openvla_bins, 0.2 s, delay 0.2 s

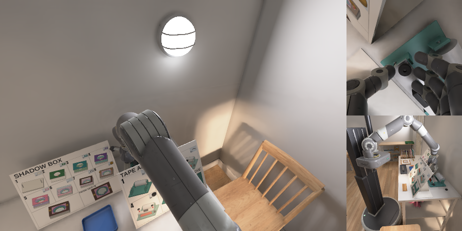R -228 287 962, 0 76 64, 20 -63 75, 32, tips 0 -28 176, 30 26 178, 0 27 178, -30 26 178. Base. Camera 937, 0 -77 -64

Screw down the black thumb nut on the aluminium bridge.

128 128 128 129 60 71 53 128 128 128 128 128 128 128 128 128 128 128 128 128 128 128
